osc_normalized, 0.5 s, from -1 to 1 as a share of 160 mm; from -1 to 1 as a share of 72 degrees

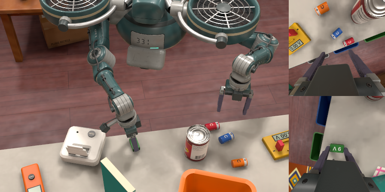R 428 -4 27, -6 12 -99, 89 46 0, 48. L 290 334 109, 0 0 -100, 0 -100 0, 80. Camera 1251 162 1264, -64 -10 -76, -15 99 0

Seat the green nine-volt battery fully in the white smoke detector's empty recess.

[0.013, -0.041, 0.162, -0.006, 0.009, -0.118, -0.03, 0.000, 0.000, 0.000, 0.000, 0.000, 0.000, -1.00]
